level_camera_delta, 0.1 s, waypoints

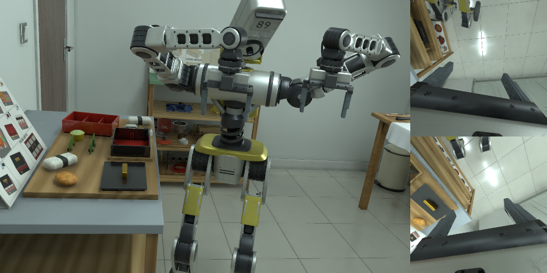R 84 285 1075, 0 100 0, 99 0 -17, 110. L 378 264 1137, 0 100 0, 99 0 -17, 110. Base. Camera 537, 3 32 95, 100 -10 0

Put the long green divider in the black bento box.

R499500501 L500500500 B500500462
